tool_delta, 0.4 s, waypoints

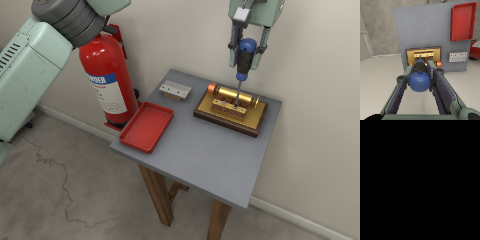R 126 325 424, 0 100 0, -85 0 53, 31. Base. Camera 547, -4 78 62, 100 5 0

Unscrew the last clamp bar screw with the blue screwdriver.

R499502503500500391491 B500500500
